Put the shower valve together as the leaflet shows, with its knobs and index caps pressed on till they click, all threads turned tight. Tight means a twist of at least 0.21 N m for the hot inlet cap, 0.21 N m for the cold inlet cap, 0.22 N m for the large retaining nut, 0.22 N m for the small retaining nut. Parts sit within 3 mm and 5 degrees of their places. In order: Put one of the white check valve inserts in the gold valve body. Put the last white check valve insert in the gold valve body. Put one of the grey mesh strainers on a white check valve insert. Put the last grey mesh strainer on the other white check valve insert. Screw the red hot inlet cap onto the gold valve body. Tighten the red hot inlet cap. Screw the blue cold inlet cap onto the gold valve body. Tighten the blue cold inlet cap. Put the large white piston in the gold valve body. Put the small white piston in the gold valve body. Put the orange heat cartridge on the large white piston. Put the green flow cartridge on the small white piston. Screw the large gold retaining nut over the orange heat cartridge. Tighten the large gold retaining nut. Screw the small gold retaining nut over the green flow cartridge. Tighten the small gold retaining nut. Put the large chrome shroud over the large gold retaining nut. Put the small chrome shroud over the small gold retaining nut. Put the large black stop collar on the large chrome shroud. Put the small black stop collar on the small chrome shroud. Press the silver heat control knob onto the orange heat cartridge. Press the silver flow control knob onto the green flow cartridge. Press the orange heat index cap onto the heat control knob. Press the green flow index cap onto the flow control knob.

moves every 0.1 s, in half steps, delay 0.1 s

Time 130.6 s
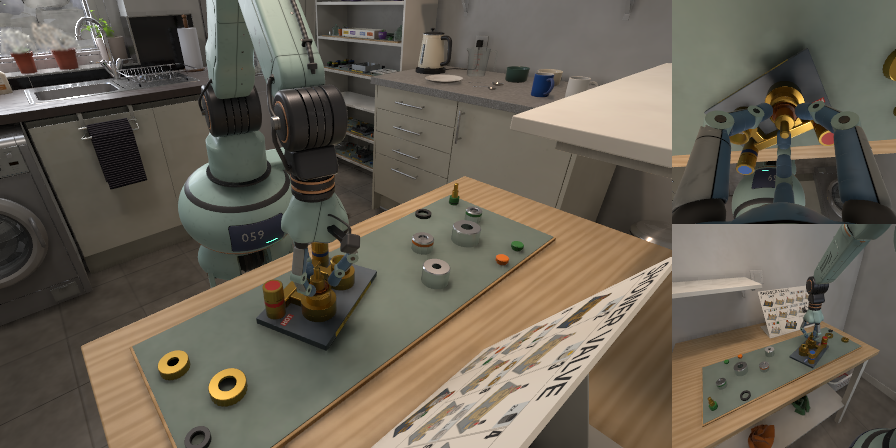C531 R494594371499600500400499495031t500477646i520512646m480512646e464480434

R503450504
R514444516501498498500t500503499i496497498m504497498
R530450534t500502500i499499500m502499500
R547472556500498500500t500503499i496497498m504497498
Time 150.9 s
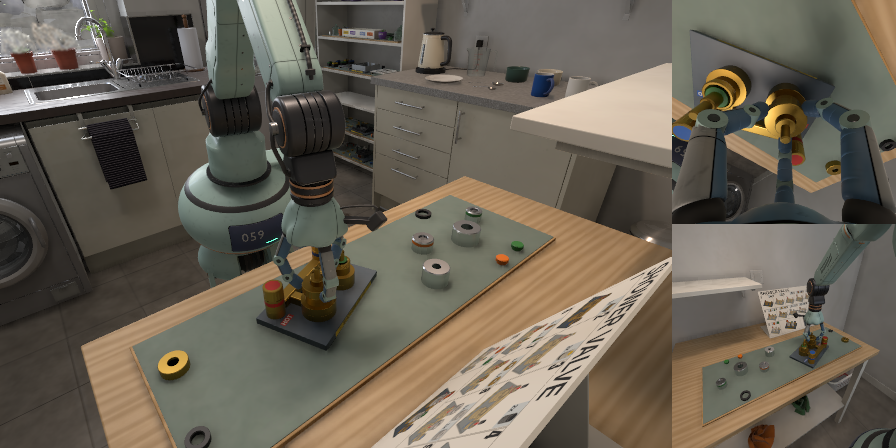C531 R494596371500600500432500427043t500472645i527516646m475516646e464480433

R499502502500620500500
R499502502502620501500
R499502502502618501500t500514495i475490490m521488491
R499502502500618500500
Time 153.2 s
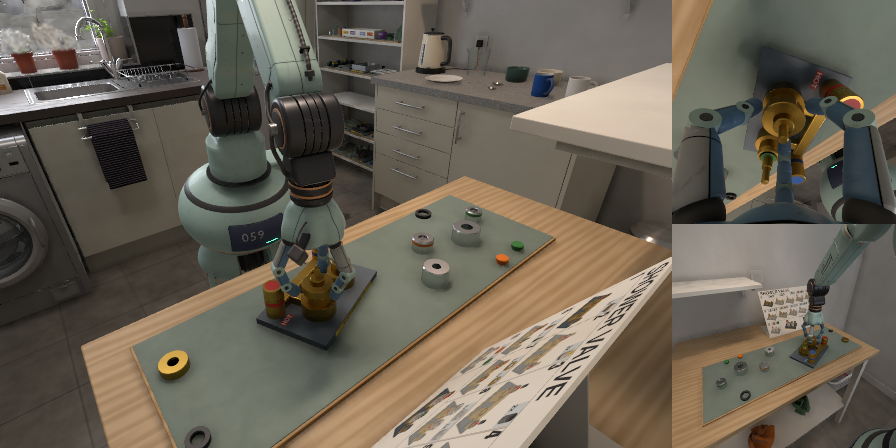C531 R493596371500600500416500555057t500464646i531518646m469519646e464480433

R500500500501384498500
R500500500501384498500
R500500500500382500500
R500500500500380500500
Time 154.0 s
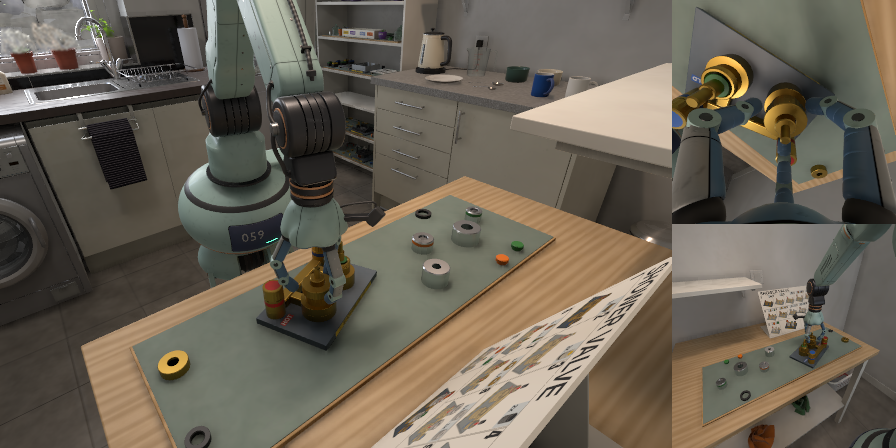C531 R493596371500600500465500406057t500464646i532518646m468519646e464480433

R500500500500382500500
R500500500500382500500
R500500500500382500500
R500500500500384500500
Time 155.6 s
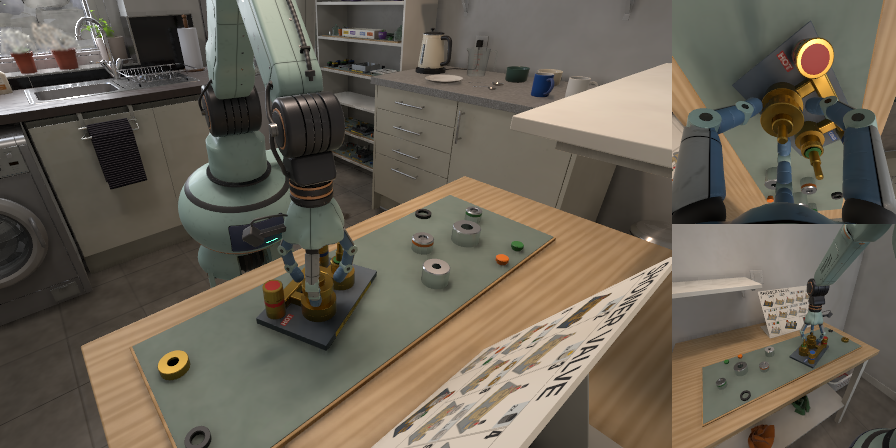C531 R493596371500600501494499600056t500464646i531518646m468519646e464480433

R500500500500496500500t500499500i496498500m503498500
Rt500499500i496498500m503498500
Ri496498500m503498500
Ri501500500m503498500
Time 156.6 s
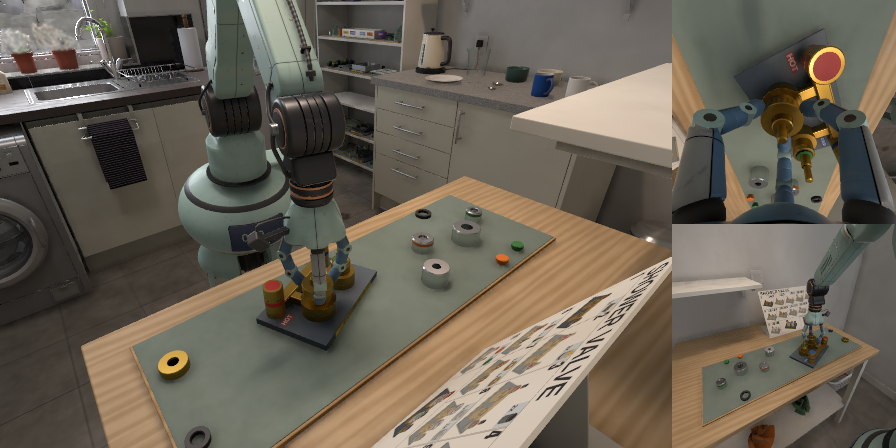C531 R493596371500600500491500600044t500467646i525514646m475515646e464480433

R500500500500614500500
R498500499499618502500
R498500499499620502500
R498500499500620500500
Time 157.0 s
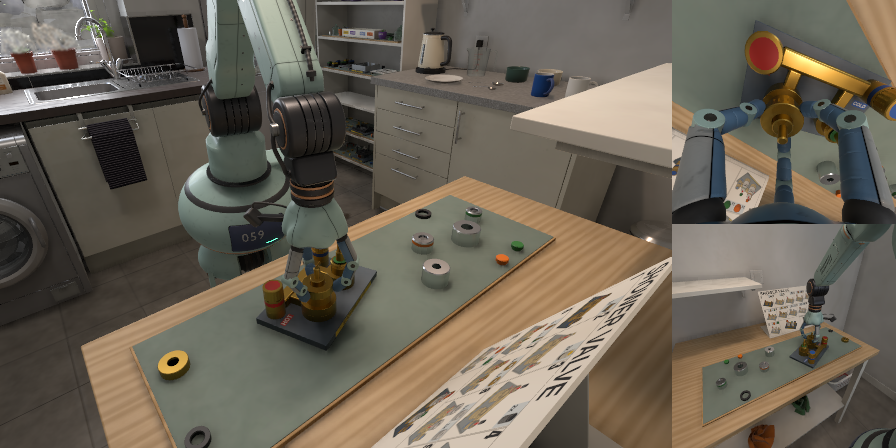C531 R494597371500600500569500572044t500468646i524515646m474515646e464480433

R497500501500618500500
R497500501502618501500
R497500501502616501500
R496500503500616500500
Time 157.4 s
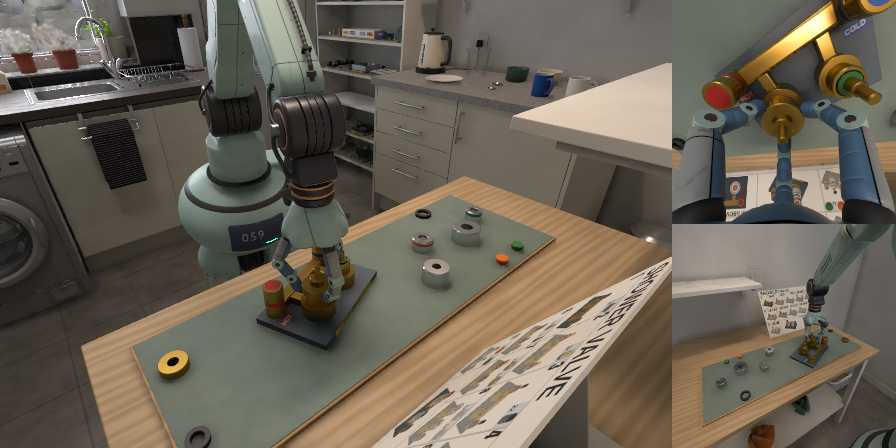C531 R494597370500600500600500491044t500468646i524515646m474515646e464480433

R496500503500618500500
R496500503502618501500
R498500504502618501500i488490495
R498500504502618501500
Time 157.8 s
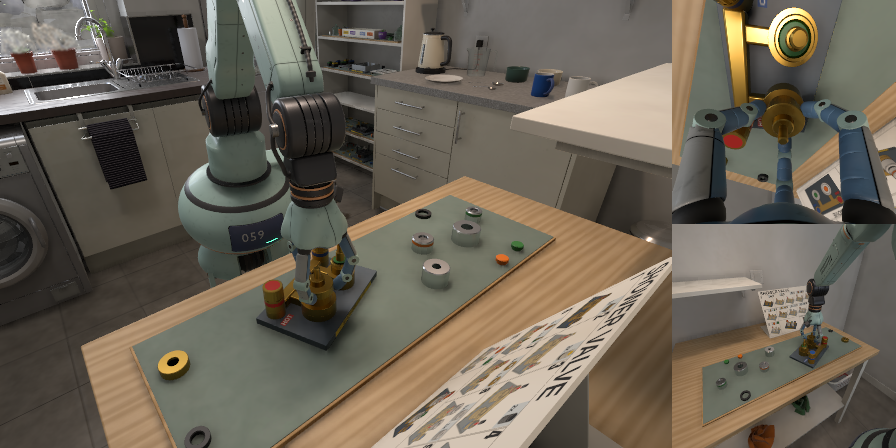C531 R494597370500600500555500417044t500469646i525516646m475516646e464480433

R497500505500618500500
R497500505500618500500
R500500504502616501500
R500500504502618501500i486491494m512490495
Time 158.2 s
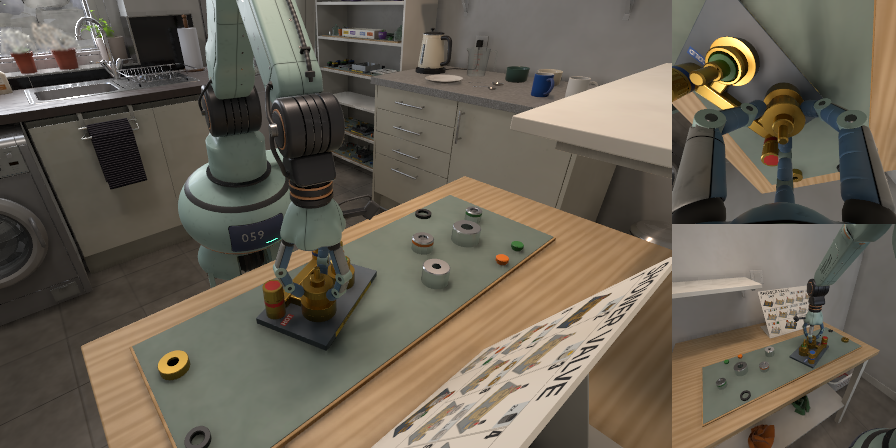C531 R493597370500600499469499405044t500469646i526515647m476516646e464480433

R500500504500618500500
R500500504500618500500
R502500505500618500500
R503500504500618500500
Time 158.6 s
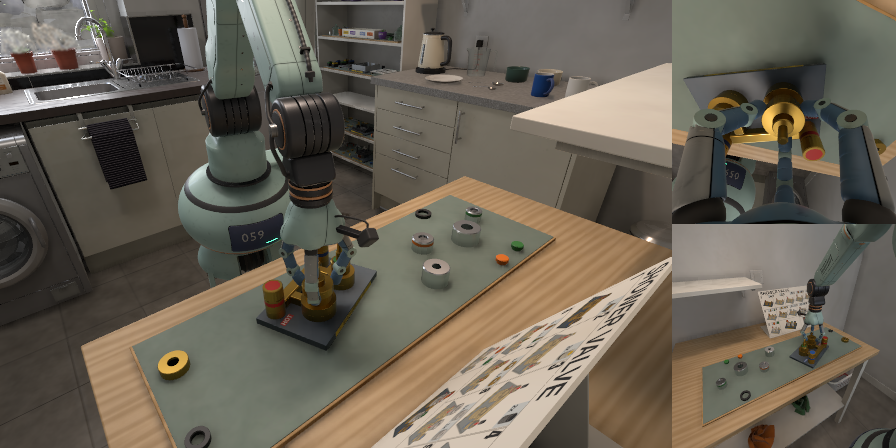C531 R493597370500600499411500454044t500469646i526515647m476516646e464480433

R503500504500618500500
R501500503500618500500i485492494m511491495
R502500501500618500500
R502500501501608498500
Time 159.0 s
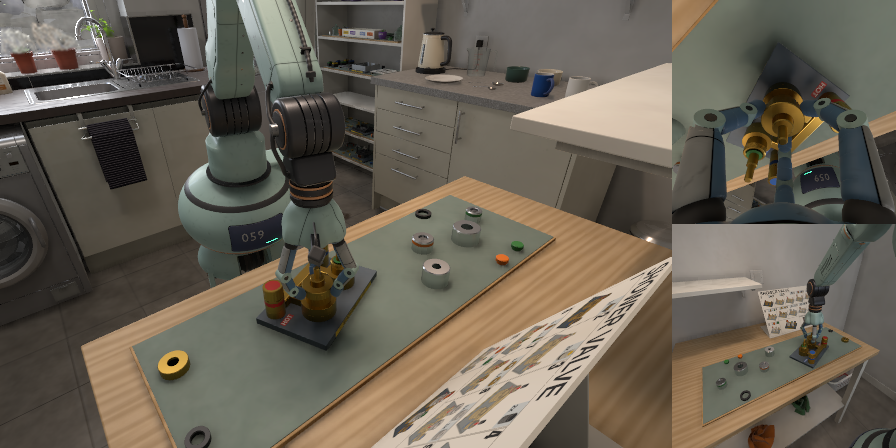C531 R493597371500600499414500551044t500468646i526514646m476515646e464480433

R502500501501566498500
R502500501500524500500
hold
hold
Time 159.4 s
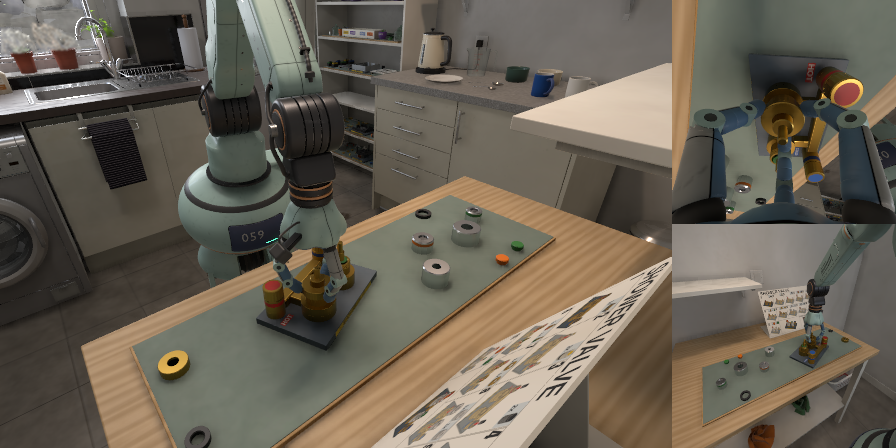C531 R493597371500600500442500581044t500468646i526514646m476515646e464480433

Rt500507498i489495496m508493497
Rt500502499i496498499m503498499
Rt500499500i501500500m499501500
Rt500497500i503502500m497502500
Rt500496500i504502500m496502500
hold
Rt500499500i503502500m497502500
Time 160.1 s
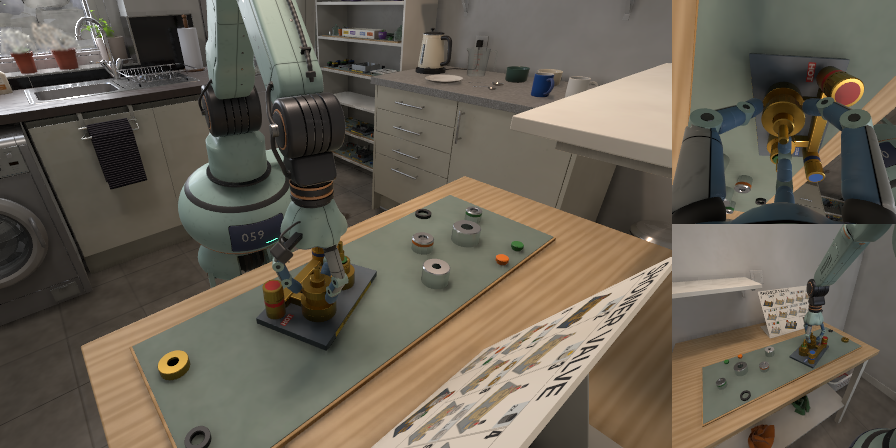C531 R494597371500600500441500581052t500464646i529516647m472517646e464480433

Rm497501500
R500500500500492500500m497501500
R500500500500450500500i501501500
R500500500500406500500t500499500
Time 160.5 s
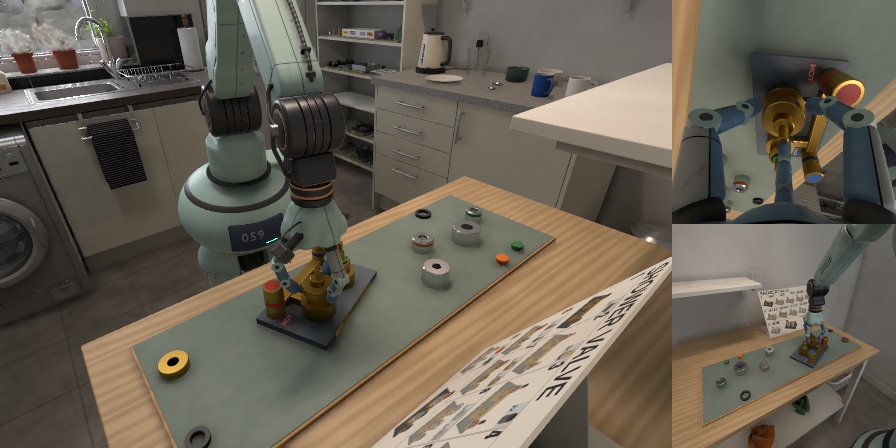C531 R494597371500600500435500576056t500464646i531518647m469518646e464480433

R500500500500388500500
R500500500500384500500
R498500499500382500500
R498500499500380500500
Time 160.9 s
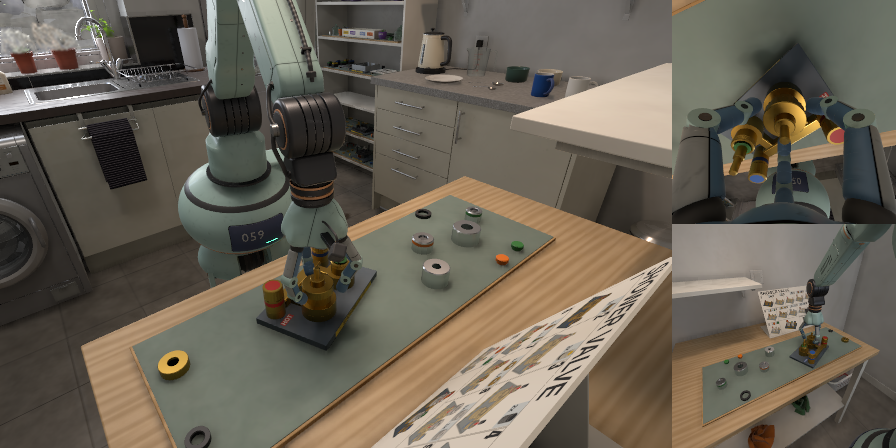C531 R493597371500600500400500502058t500463646i532518647m468519646e464480433

R500500500500382500500
R500500500501382498500
R500500500501382498500
R500500500500384500500
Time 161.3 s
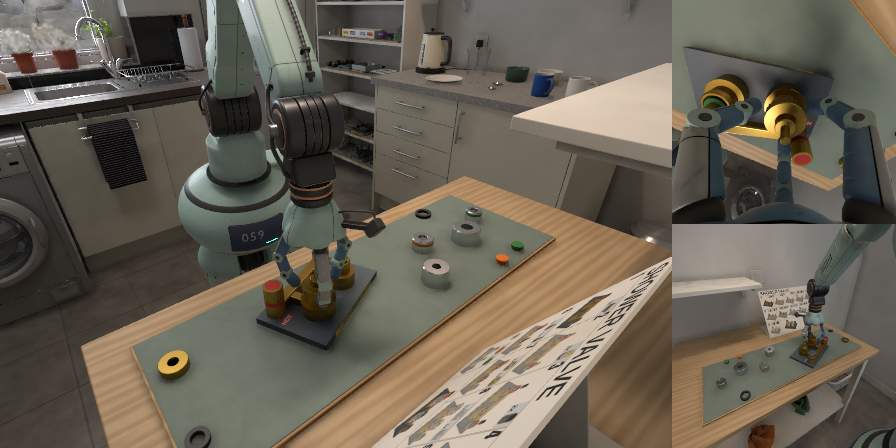C531 R493597371500600500428500430058t500463646i532518647m468519646e464480433

R500500500500384500500
R500500500500382500500
R500500500500382500500
R500500500500382500500
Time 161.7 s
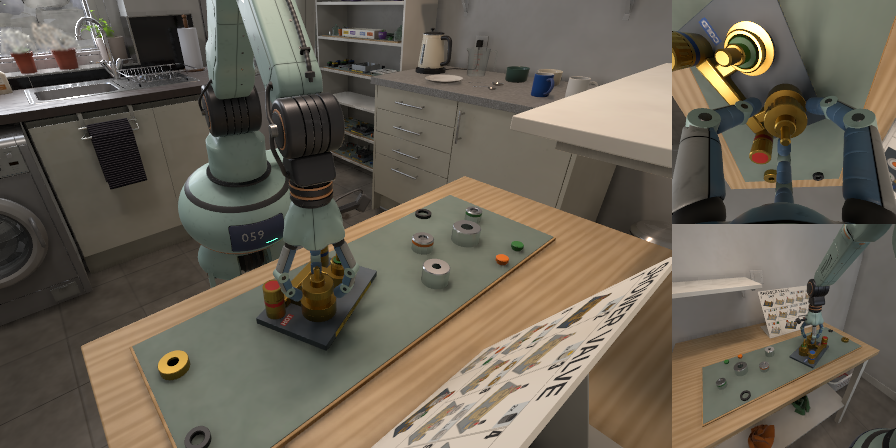C531 R493597371500600500520500402058t500463646i532518647m468519646e464480433

R500500500500382500500
R500500500500384500500
R500500500500384500500
R500500500500382500500
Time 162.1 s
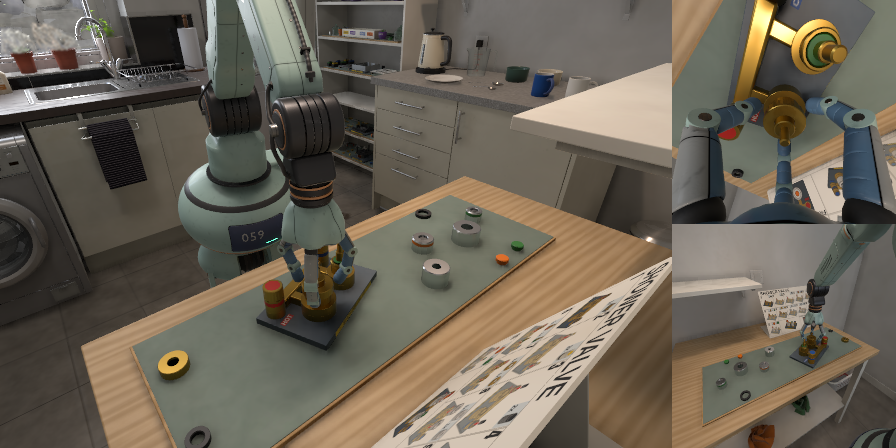C531 R493597371500600500589500454058t500463646i532518647m468519646e464480433

R500500500500382500500
R500500500500382500500
R500500500500382500500
R500500500500382500500
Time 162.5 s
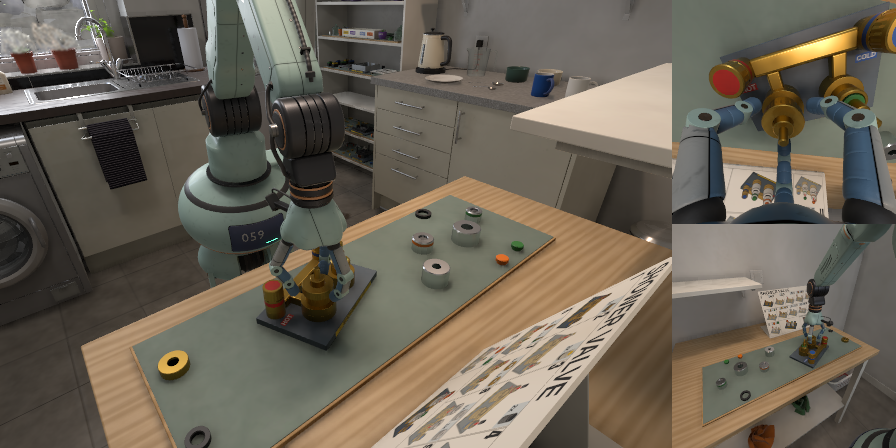C531 R493597371500600500591500541058t500463646i532518647m468519646e464480433

R500500500500384500500
R500500500500384500500
R500500500500382500500
R500500500500390500500t500504500i496498500m504498500
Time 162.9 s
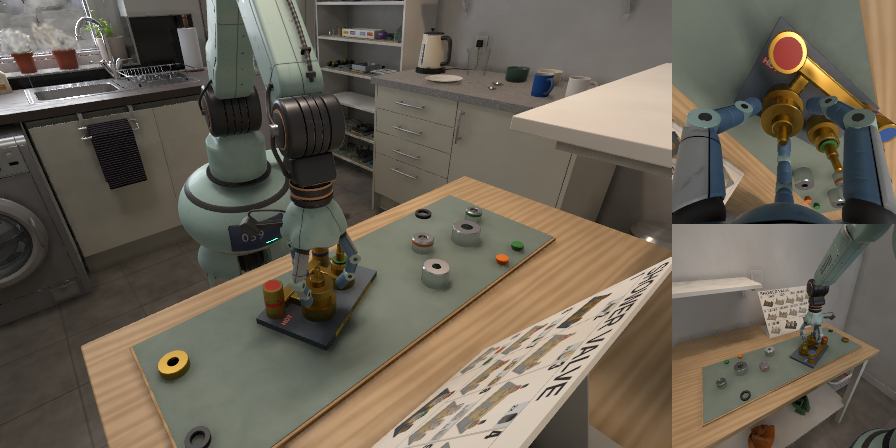C531 R493597371500600500525500597058t500463646i532518647m468519646e464481433

R500500500500432500500
Rt500504500i496498500m504498500
Rt500504500i496497500m503498500
R500500500500500500500t500499500i496497500m503498500
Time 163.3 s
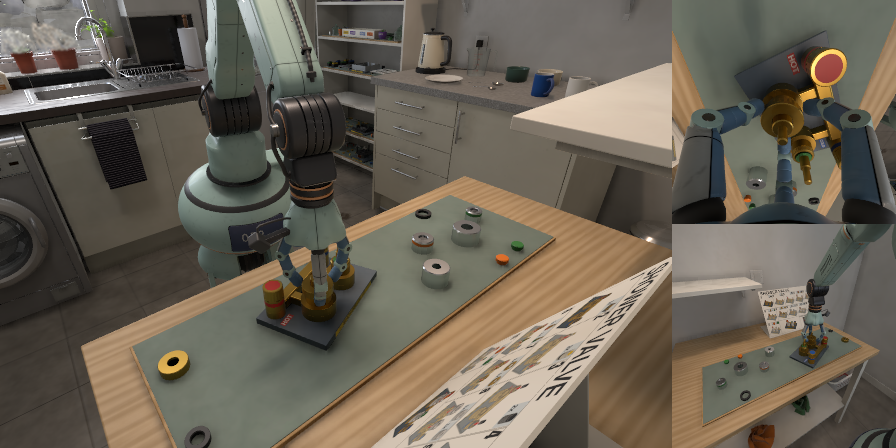C531 R493597371499600500484500599050t500466646i528516647m472517646e465481433

Ri496497500m503498500
Ri498499500m499500500
Rt500505499i495497498m504497499
Rt500510498i490495496m510494497
Rt500513497i486492494m514492495
R502500501500508500500
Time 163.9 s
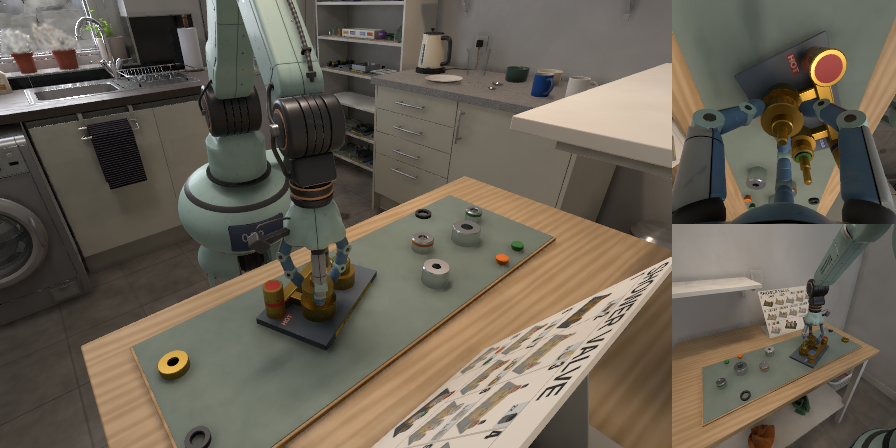C531 R493597371499600500484500599045t500467646i525514646m474515646e465481433

R502500501500550500500
R500500500500594500500
R500500500500614500500i486494495
R500500500500616500500m512491495
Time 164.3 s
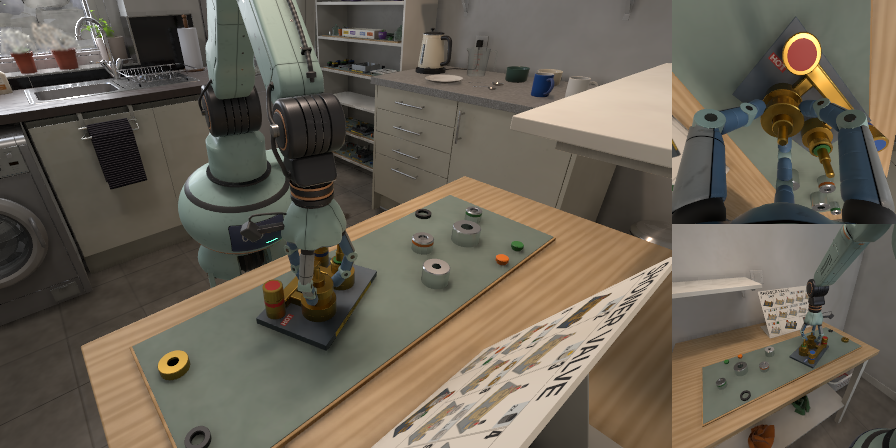C531 R493597371500600500532500595044t500468646i525514646m475516646e465481433

R500500500500616500500
R500500500500618500500
R497500501500618500500
R497500501502618501500
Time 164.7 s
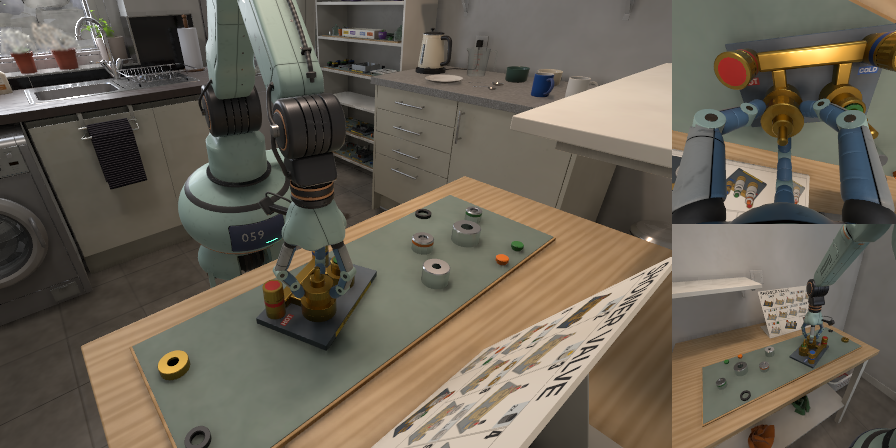C531 R494597371500600500594500535044t500468646i525514646m474516646e465481433

R497500501502618501500
R497500501500618500500
R499500502500616500500
R497500501500620500500
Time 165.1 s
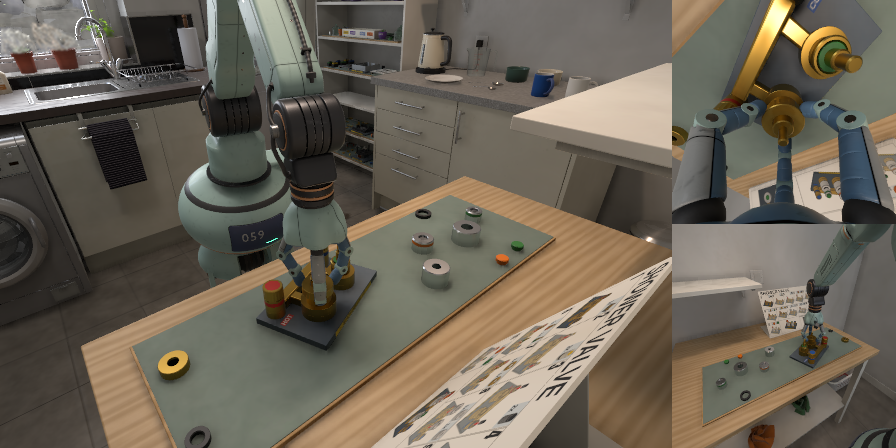C531 R494597371500600500586500449044t500469646i524515646m474516646e464481433

R496500503502618501500
R498500504502618501500
R498500504500616500500
R498500504500618500500
